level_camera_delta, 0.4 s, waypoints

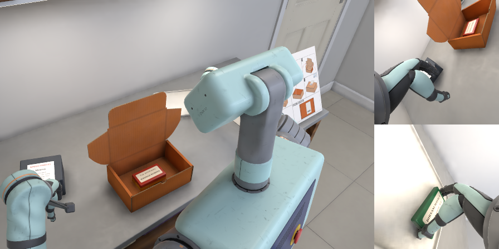R 185 854 1233, 31 95 9, -27 0 96, 81, tips 13 -17 100, 17 92 102, 3 91 104. L -256 718 507, 0 100 0, 13 0 -99, 50, tips 12 -8 104, 18 -71 105, 4 -71 105. Base. Camera 1669, 7 63 77, 99 -10 0

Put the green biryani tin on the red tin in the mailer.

R500455479500501499500t501527505i500479505m500488501 L500500500500501500501t500500500i500500500m500499500 B500500500
